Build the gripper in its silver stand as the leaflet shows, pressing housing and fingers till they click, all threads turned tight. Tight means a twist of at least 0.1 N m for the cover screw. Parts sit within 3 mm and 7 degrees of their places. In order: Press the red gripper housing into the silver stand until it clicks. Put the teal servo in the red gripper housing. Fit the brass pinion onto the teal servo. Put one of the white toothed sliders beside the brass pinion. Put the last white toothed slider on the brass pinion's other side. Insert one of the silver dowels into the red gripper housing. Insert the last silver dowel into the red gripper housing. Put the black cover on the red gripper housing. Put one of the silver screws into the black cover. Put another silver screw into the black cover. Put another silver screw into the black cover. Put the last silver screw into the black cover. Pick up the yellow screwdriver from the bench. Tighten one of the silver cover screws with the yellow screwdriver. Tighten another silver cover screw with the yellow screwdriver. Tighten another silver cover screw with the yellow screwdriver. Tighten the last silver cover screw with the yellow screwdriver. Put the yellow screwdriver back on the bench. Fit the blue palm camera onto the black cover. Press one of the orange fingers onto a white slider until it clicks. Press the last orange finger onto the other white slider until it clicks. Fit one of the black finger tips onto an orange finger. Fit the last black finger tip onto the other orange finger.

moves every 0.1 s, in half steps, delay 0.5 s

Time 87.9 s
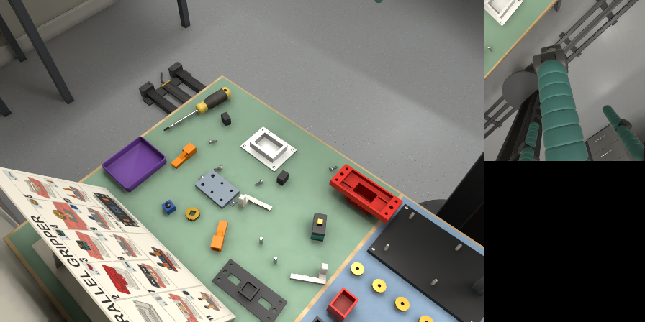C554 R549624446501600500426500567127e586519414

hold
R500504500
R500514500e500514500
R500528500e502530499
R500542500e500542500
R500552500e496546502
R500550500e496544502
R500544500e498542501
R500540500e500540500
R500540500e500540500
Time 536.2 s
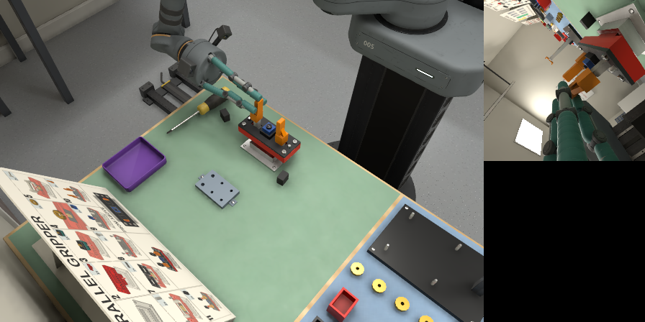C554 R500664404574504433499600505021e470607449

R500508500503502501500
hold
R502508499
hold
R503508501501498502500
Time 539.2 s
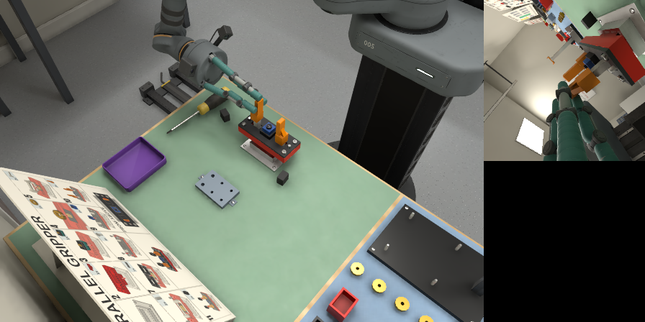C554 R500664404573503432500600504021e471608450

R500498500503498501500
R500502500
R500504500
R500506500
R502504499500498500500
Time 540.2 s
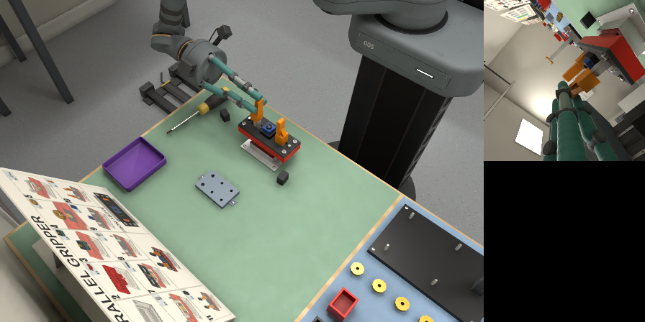C554 R500664404574504433499600505021e470608449

R500510500503502501500
R500510500502504504500
R502508499502500504500
hold
R500510500
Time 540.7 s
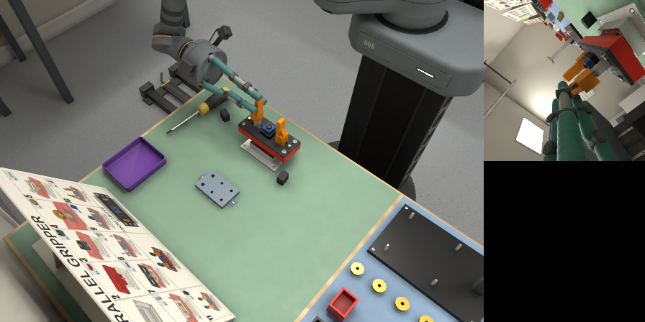C554 R500664404574503433499600504021e470608449

hold
hold
R500502500501500502500
R497494499500500500500
R491488495497500497500
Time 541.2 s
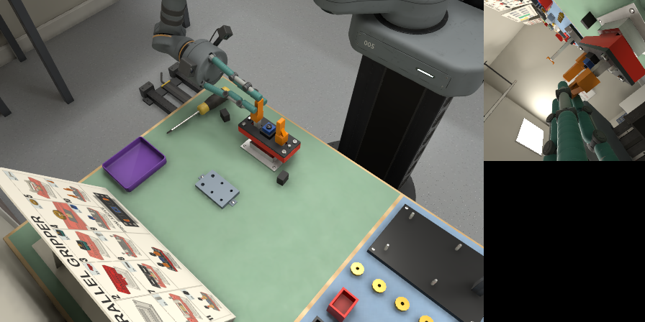C554 R500664404573503432500600504021e470608449

R487488490491500495500
R486494487491500495500
R485498485
hold
R497500497
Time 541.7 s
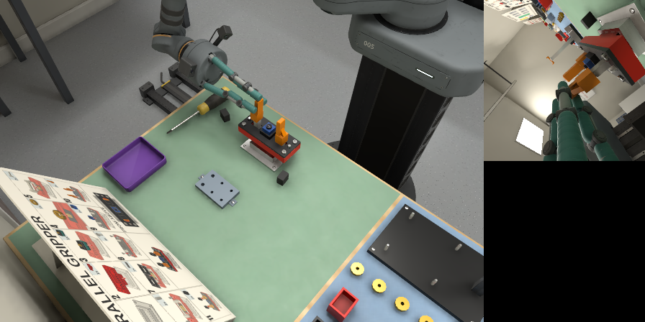C554 R500663404573503432500600504021e470608450

hold
hold
R509502505
R516502513
R518502516
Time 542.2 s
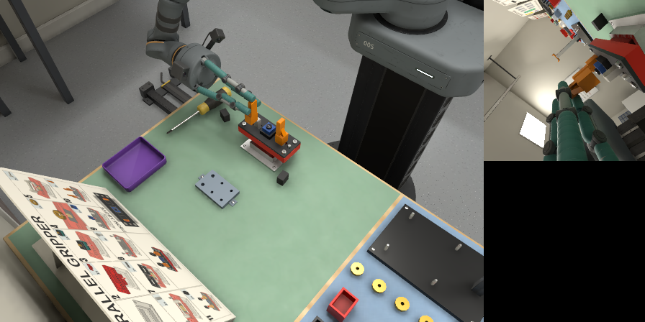C554 R497662401574498433502600500021e470611447

R513504516
R508506509
R502506504
R500506500
R500506500
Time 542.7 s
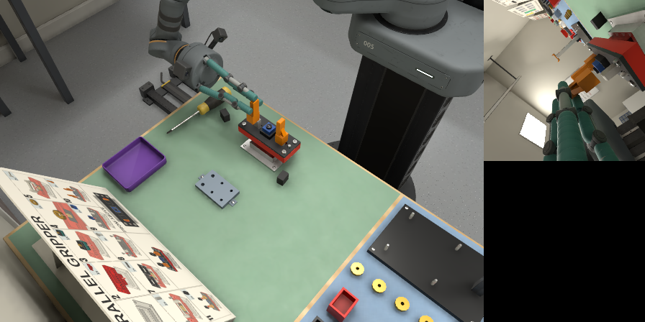C554 R498662402573498432503600500021e470611448

R500506500
R500506500
R500506500
R500506500
hold
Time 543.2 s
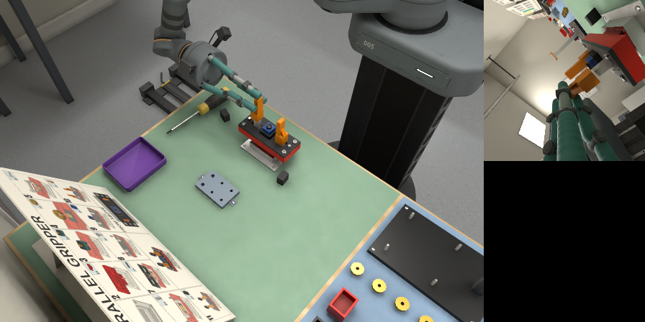C554 R500663404574498432502600500021e471612450

hold
hold
R500504500
R500510500
R500518500
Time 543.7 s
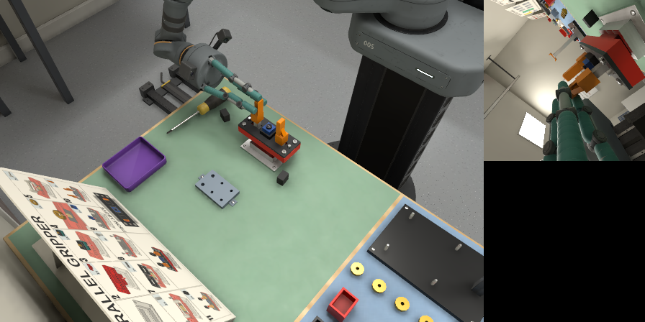C554 R500665404574498432503600500021e471613450

R500522500
R500520500
R500516500
R500516500
R502516499
hold
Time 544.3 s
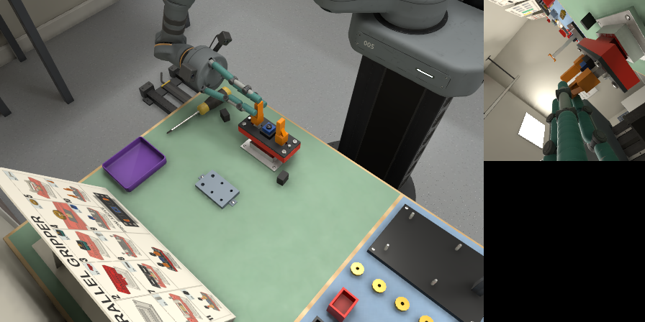C554 R500667404574498432503600500021e471615450

hold
R499508503
R497502503
R497498503
R499496503
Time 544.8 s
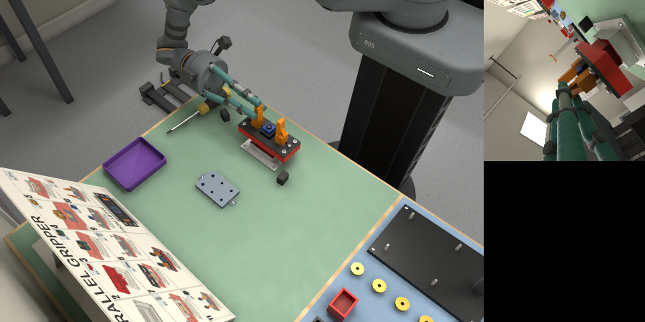C554 R500669404573496432504600499021e471619450

hold
R500498500
hold
hold
R500500500
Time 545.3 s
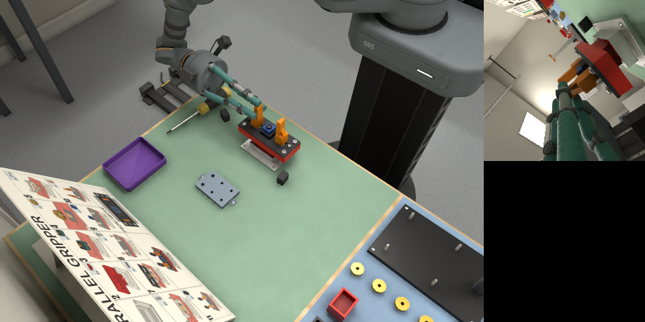C554 R500669404573497432503600499021e471618450

R500502500500502500512
hold
hold
R500502500
hold
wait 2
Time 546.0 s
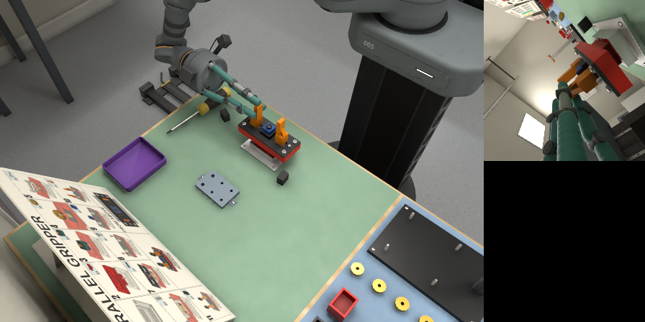C554 R500669404573498432502600500022e471617450

R500484500
R498466501
R491444508502500499500
R484434518508498499500
R479466522530500494500
